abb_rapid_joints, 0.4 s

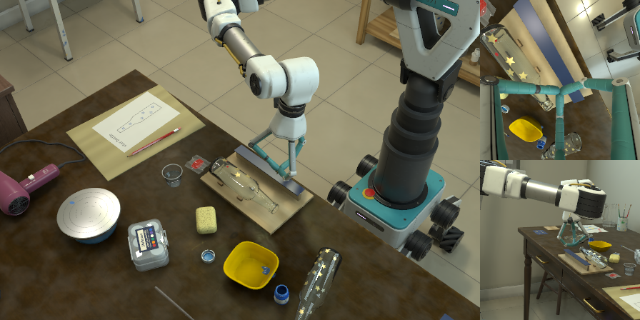R joints 86 43 -84 112 -107 89 129, 508 -101 57, 17 0 -99, -47 88 -9, 0, tips 0 -7 167, 5 4 167, -6 3 166. Torso joints 262. Camera 1181 463 1087, -47 -48 -74, -70 72 -3
MoveAbsJ [86.2,42.7,-83.7,111.7,-107.0,88.8,129.5], vmax, fine, tool0;
g_MoveTo 0.1;
Set_thumb [0.0,-7.1,166.6];
Set_index [5.0,3.6,167.2];
Set_middle [-5.5,2.6,166.2];
Set_torso [262.0];

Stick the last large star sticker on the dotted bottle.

MoveAbsJ [87.5,50.2,-83.1,99.6,-100.8,87.0,110.2], vmax, fine, tool0;
g_MoveTo 0.0;
Set_thumb [0.0,-5.2,165.5];
Set_index [2.5,1.5,166.3];
Set_middle [-3.1,1.6,165.8];
